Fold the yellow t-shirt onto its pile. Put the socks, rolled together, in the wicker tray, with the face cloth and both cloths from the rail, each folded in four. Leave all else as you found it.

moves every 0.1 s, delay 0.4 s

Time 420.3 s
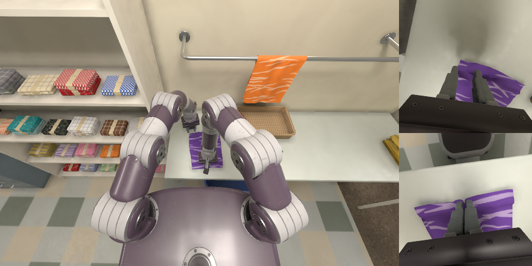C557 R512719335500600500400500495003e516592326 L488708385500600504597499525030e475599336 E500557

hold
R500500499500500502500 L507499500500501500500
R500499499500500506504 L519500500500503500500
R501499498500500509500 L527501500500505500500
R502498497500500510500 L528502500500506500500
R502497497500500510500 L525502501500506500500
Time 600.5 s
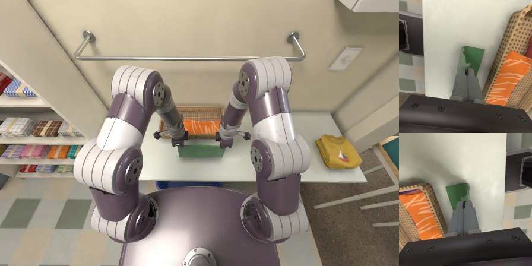C557 R531684344499600506499506400004e536559320 L477684344502600506500494600004e470562315 E500557

R500513487498500500500 L500513488
R500512493 L500511495
R500510499 L500510499
R500508503 L500508503
R500507506 L500507506
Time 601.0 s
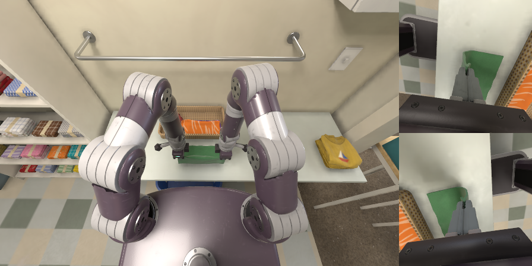C557 R530693334500600501499501400004e533566324 L477693334500600501501499600004e473567317 E500557

R500505509 L499506509
R500504512 L500504512
R500504515 L500503514
R501504517 L500503517
R501504517 L500505517
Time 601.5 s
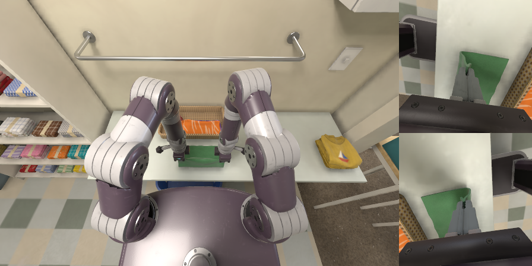C557 R530698334500600500499500400004e532571327 L477698334500600500500500600004e474572320 E500557

R500505516500500500500 L500506516
R500507515 L500507515
R500507514 L500507513
R500505508 L500504508500500500500
hold
